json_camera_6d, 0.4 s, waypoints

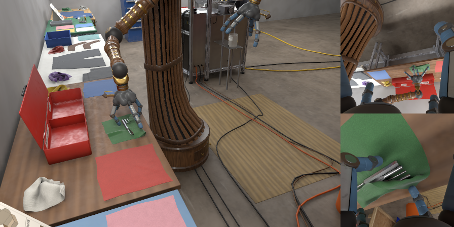R -232 31 1400, 8 88 46, 81 -32 48, 92, tips 0 -56 179, 146 0 157, 0 55 179, -146 0 158. L 385 -435 1419, -31 82 47, 70 54 -47, 195, tips 0 110 179, 146 0 157, 0 -110 179, -146 0 157. Base. Camera 1599, -3 -86 -51
{"right": {"position": [-0.232, 0.031, 1.400], "rotation": [-0.577, -0.338, 0.743, 0.813, -0.325, 0.483], "gripper": 0.092, "thumb": [0.000, -0.056, 0.179], "index": [0.146, 0.000, 0.157], "middle": [0.000, 0.055, 0.179], "ring": [-0.146, 0.000, 0.158]}, "left": {"position": [0.385, -0.435, 1.419], "rotation": [0.639, -0.187, 0.746, 0.703, 0.536, -0.468], "gripper": 0.195, "thumb": [0.000, 0.110, 0.179], "index": [0.146, 0.000, 0.157], "middle": [0.000, -0.110, 0.179], "ring": [-0.146, 0.000, 0.157]}, "base": [0.000, 0.000, 0.000]}

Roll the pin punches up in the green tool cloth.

{"right": {"position": [-0.229, 0.032, 1.402], "rotation": [-0.575, -0.338, 0.745, 0.814, -0.322, 0.483], "gripper": 0.092, "thumb": [0.000, -0.056, 0.179], "index": [0.146, 0.000, 0.157], "middle": [0.000, 0.055, 0.179], "ring": [-0.146, 0.000, 0.157]}, "left": {"position": [0.385, -0.436, 1.419], "rotation": [0.639, -0.187, 0.746, 0.703, 0.536, -0.468], "gripper": 0.195, "thumb": [0.000, 0.110, 0.179], "index": [0.146, 0.000, 0.158], "middle": [0.000, -0.110, 0.179], "ring": [-0.146, 0.000, 0.157]}, "base": [0.000, 0.000, 0.000]}
